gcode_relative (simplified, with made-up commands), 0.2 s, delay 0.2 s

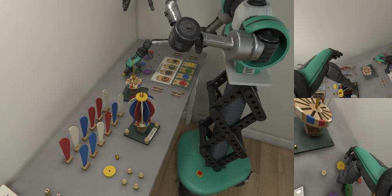R 573 -195 23, 0 0 -100, 87 49 0, 26, tips 16 18 106, 16 76 108, 6 43 74, -10 40 66, -21 39 60. L 499 -15 542, 0 0 -100, -100 0 0, 96, tips 15 12 123, 21 -106 124, 4 -106 125, -13 -107 122, -28 -104 102. Base. Camera 343 1046 975, 8 -73 -68, -99 -12 0

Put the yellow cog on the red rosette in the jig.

T1 G91 G1 X0.1 Y-0.1 Z-5.3 A0.0 B0.0 C0.0 S25.1
T1 M100 (thumb) 0.5 2.2 -0.2
T1 M100 (index) 0.5 -1.1 0.3
